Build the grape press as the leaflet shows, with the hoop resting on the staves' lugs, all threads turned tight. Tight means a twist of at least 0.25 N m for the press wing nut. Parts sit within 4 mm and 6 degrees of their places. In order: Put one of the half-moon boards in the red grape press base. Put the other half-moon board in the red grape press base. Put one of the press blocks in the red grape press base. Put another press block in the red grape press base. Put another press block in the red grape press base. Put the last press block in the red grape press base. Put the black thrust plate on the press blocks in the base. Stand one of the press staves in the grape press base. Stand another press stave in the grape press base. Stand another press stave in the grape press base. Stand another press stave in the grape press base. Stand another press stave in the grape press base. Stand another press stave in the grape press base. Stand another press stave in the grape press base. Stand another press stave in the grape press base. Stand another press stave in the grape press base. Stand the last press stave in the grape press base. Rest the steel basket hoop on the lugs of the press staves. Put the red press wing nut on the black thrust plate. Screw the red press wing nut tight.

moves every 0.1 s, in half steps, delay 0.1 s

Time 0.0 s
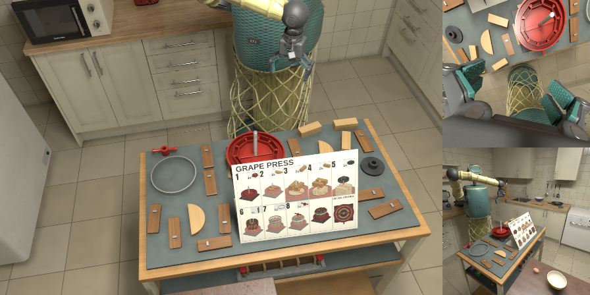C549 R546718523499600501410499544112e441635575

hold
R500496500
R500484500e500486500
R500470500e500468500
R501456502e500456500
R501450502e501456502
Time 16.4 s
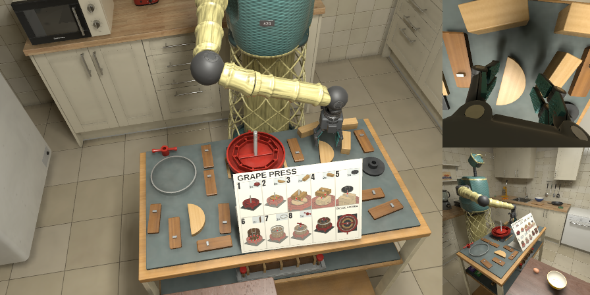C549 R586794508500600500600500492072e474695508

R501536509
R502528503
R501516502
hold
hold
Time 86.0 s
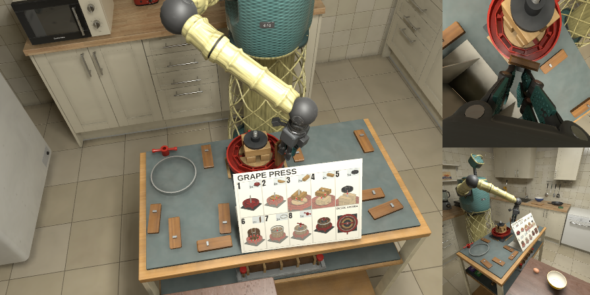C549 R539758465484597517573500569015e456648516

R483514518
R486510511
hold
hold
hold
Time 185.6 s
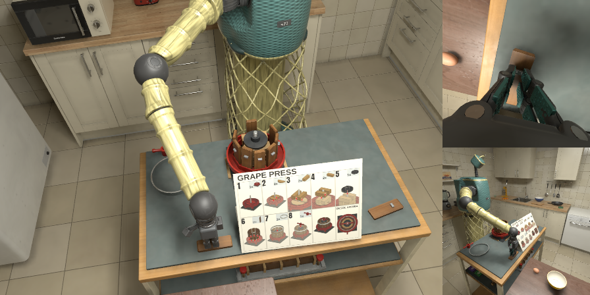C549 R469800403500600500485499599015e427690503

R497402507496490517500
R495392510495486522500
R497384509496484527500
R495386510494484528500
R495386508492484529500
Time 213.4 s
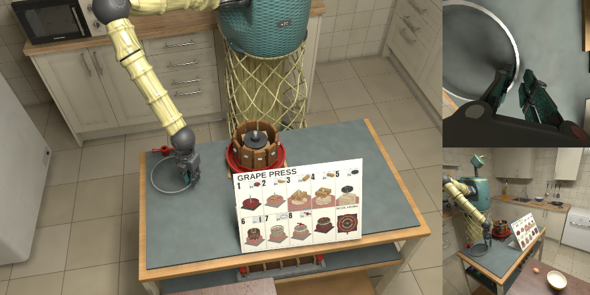C549 R448797469500600500588500453023e402645529

R500512504
R500528507503500501500
R499532506
R500524500
R501512502
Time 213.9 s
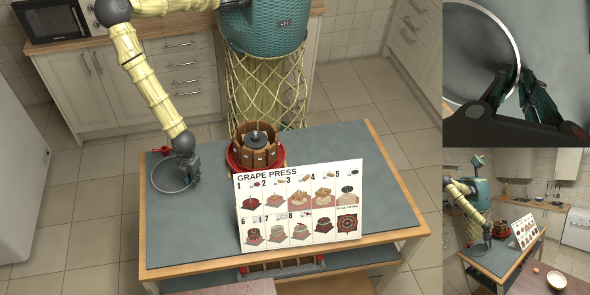C549 R448802470500600501588501453023e403648527

hold
hold
R500498500500500500477
R500500500
hold
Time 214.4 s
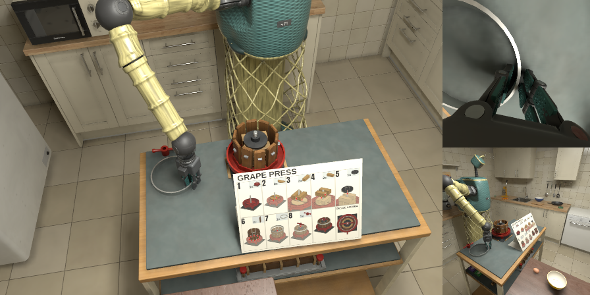C549 R448803470500600501588501453020e404649526

hold
hold
hold
hold
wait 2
R503466501e489484516
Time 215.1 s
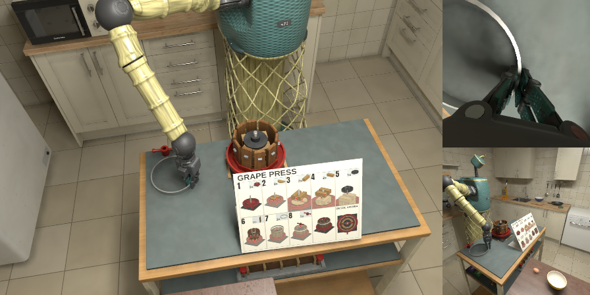C549 R448803470500600501588501453008e404649526

R507432500500504500500e480468532
R520406501500510500500
R535392503499514498500
R550390504499518498500e505438530
R559396503497522499500e512440526
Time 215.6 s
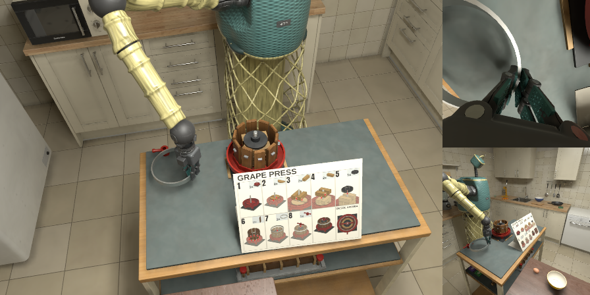C549 R451786470502600499585498447008e400639534

R566400503496526498500
R569406503498528497500
R574412505498530497500
R579414504496532498500e544436505
R583416504496532498500
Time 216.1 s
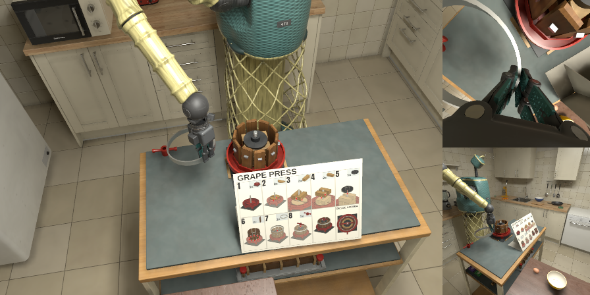C549 R469761471505600495568493427008e405622540

R586420504495532496500
R591428506493534497500
R594436506494534499500e585432495
R603450505494536499500
R606466506493536497500
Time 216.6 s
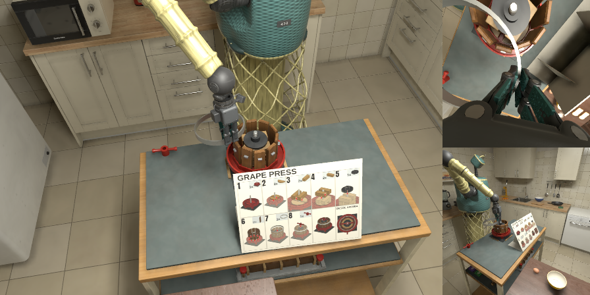C549 R492741471505599486541485410008e423603540

R606486506493534497500
R596502505494528499500e632462477
R559516503496516500500e591484479
R520524501e544500484
R496516500
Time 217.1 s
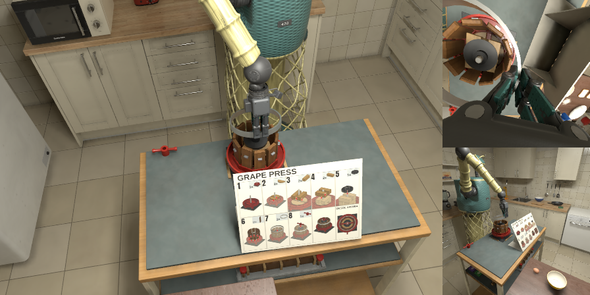C549 R516739472502598478514478403008e457590535

R494508502502500499500
hold
R504498502
hold
R500498500503500501500
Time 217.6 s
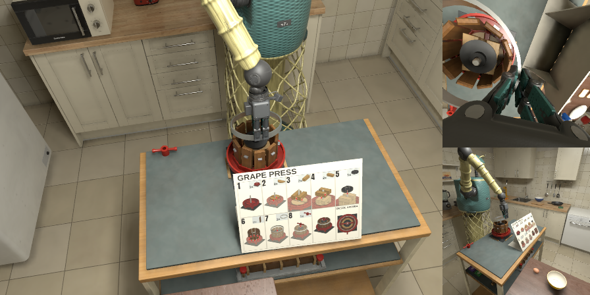C549 R516742472502597477513477404008e459590534

R498498501
hold
R501500502503500501500
R498514504506500501500
R493530504508500502500
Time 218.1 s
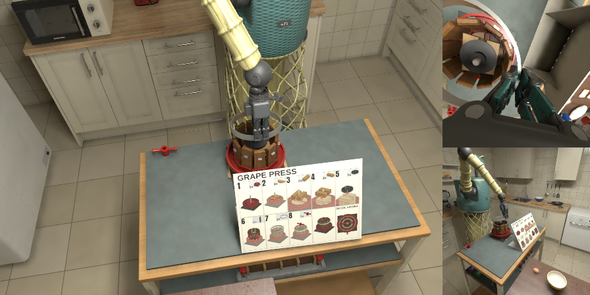C549 R516742472502598478514478403008e459591534

R494534502508500502500
R499530498507500500500
R502522499507500500500
R502518499507500500500
R502518499507500500500
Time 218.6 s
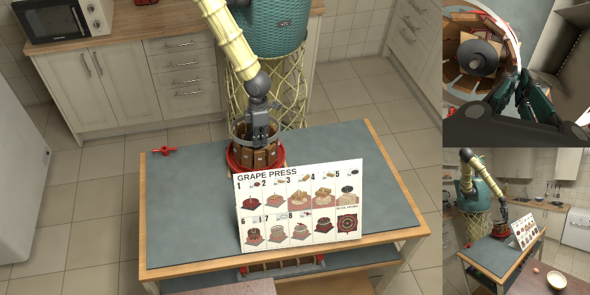C549 R515750472502599483514483402008e459596528

R502518496508500502500e493524481
R502516496508500502500e491524482
R502516496e486524483
R502514499506500501500e486524483
R500516500506500501510e490522485
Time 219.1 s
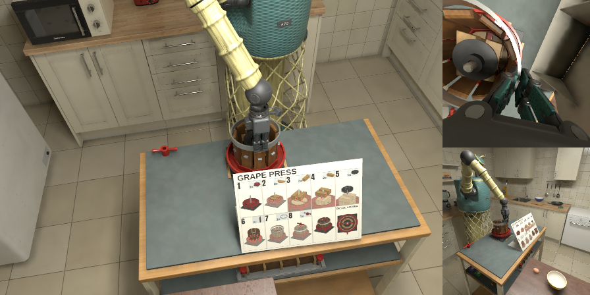C549 R515756471501599488514488402008e458602523

R501510497
hold
hold
R499496503500500500504
R497482502
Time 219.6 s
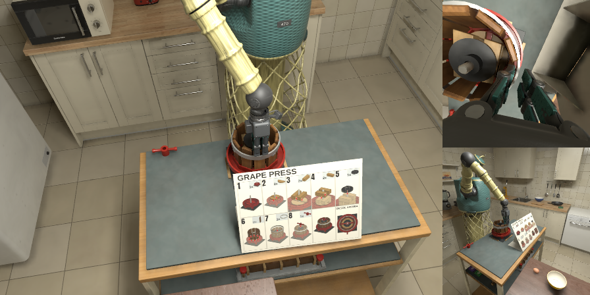C549 R515758470501600490514490401018e457605521

R493466500500500500506
R487452499
R487448499
R490460499
R494474499
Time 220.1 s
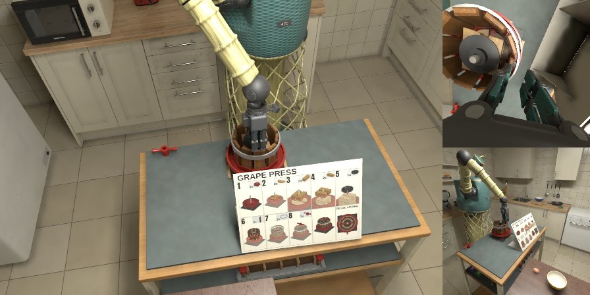C549 R513749470501600490514490401028e451601526

R499486498
R499494498501500502503
R498498501501500502503
hold
hold
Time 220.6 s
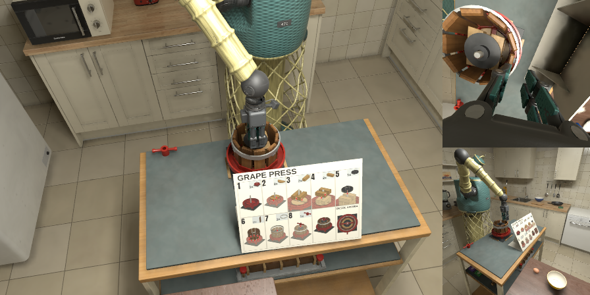C549 R512745470500600491514491401031e448600528

hold
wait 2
R498510501504508500500e495510492
R497520502506518498510e500514486
R492530503509524499500e507516481
R492534505510528501516e509518480
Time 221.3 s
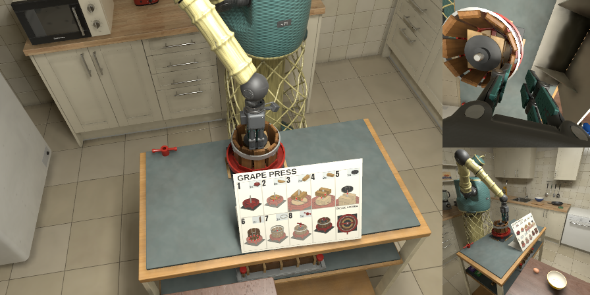C549 R511748470500600494506494400037e448601527

R493534504509528499500e506520480
R493528504508526497500
R495518503506518498500
R498510504504510500500
R501504502
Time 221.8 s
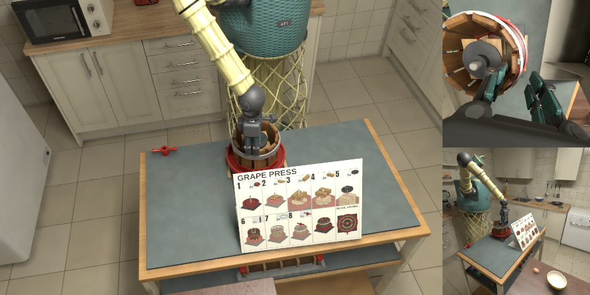C549 R509755471501600501484502401047e450606522

R501502502500502500500
hold
hold
hold
R500518500
R501536502500502500500
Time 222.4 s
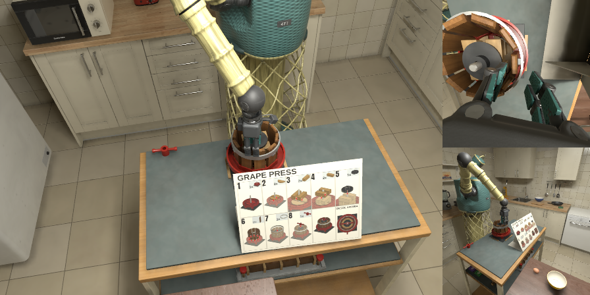C549 R509756471501600502482502402047e450606522

R501540502
R500532500
R498518501498500501500
hold
hold
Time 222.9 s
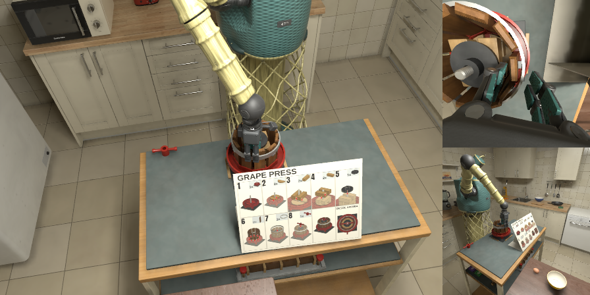C549 R509764471500600502481502402047e454610518

R503498501500500500477
hold
hold
hold
R501500502500500500514
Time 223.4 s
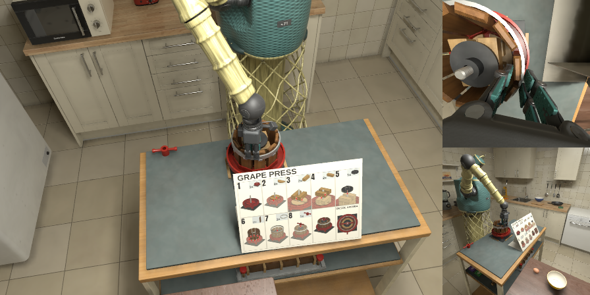C549 R509764471500600501481501402024e454610518

hold
hold
hold
R500496500
R500478500
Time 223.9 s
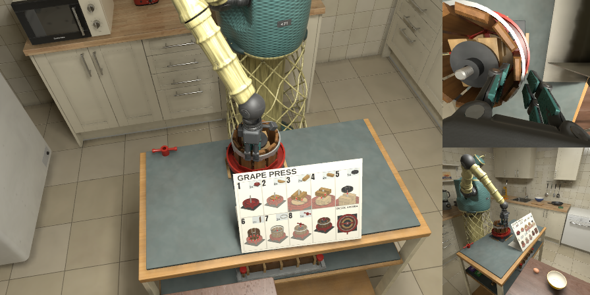C549 R509764472500600501481502402038e454610518

R501460502
R501458502e478484521
R501468502
R500482500
hold
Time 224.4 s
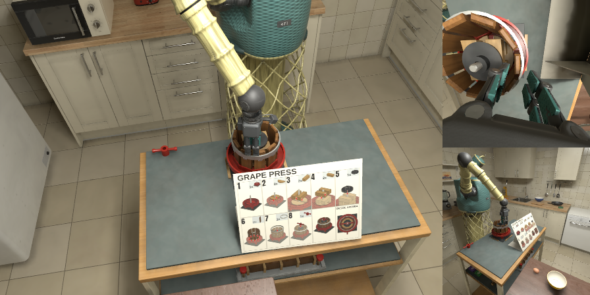C549 R509755472500600501481501402038e450606522

R502498499
hold
R501498502
hold
hold
R478490507
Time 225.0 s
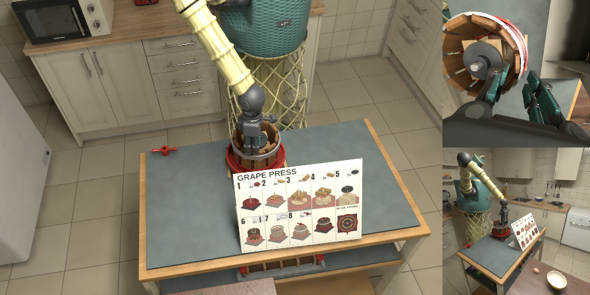C549 R509755471500600501481501402038e450606522

R452480514
R424484522499498498500
R406494527499496498500
R399504531500494500500e421502544
R400512533501494502503e424506544
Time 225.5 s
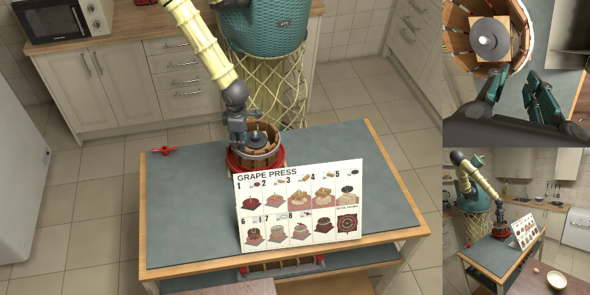C549 R494752476501600501483501402038e437603531

R403520538499494503500e430508540
R404526540499492503503
R408532542499490503500
R410538546501488502503
R412540544501488502500e446518535
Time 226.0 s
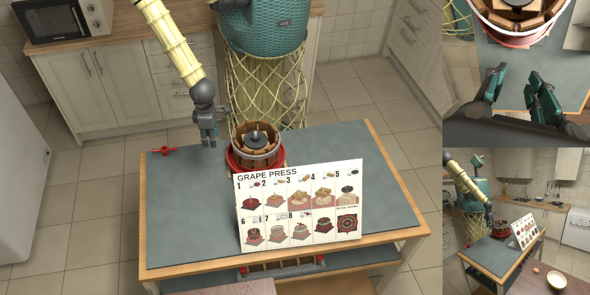C549 R468758486501600500490500401045e418606542

R413542546499488503503e449520532
R413542546499488503500e454518532
R415542545498490501503
R413544546501490502500
R414542543501492502500
